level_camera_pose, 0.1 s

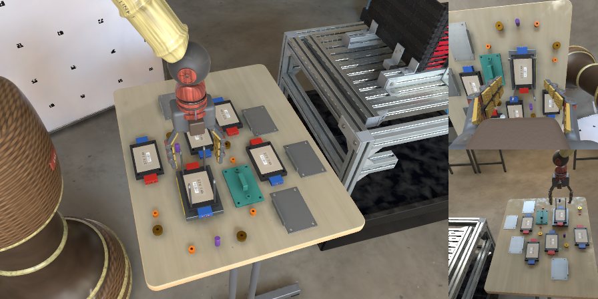R -63 690 594, 0 100 0, -97 0 -26, 98. Camera 1538, 1 74 67, 100 -1 0
R484672398500600500403500474098

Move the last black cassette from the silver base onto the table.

R485682399500600500403500474098
